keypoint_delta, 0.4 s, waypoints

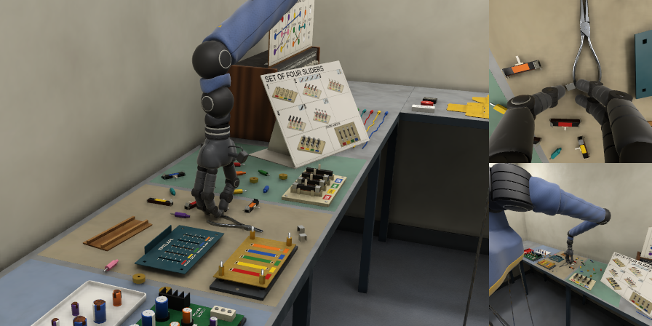R -54 590 1416, 1 100 0, -63 1 -78, 18, tips 0 -21 177, 15 19 178, -15 20 178. Base. Camera 1465, 1 32 95, 100 -2 0

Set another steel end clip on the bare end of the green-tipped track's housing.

R500503500503500503497500496t500499499i500500499m500500500 B500500500
